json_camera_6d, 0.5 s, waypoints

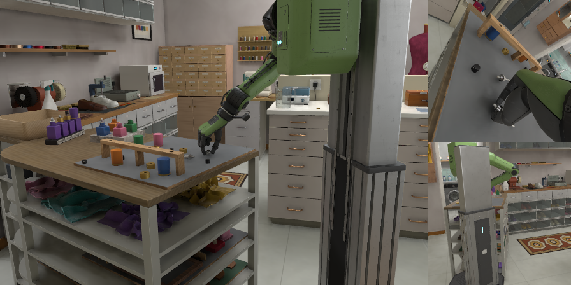R -20 32 1364, -8 88 46, -91 12 -39, 7, tips 15 31 125, 16 63 126, 6 43 74, -10 40 66. Base. Camera 1260, -2 -97 -24
{"arm": {"position": [-0.020, 0.032, 1.364], "rotation": [0.402, 0.453, -0.795, -0.912, 0.118, -0.394], "gripper": 0.007, "thumb": [0.015, 0.031, 0.125], "index": [0.016, 0.063, 0.126], "middle": [0.006, 0.043, 0.074], "ring": [-0.010, 0.040, 0.066]}, "base": [0.000, 0.000, 0.000]}

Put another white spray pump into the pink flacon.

{"arm": {"position": [-0.020, 0.033, 1.365], "rotation": [0.402, 0.453, -0.795, -0.912, 0.118, -0.394], "gripper": 0.000, "thumb": [0.016, 0.039, 0.123], "index": [0.017, 0.054, 0.124], "middle": [0.006, 0.043, 0.074], "ring": [-0.010, 0.040, 0.066]}, "base": [0.000, 0.000, -0.001]}
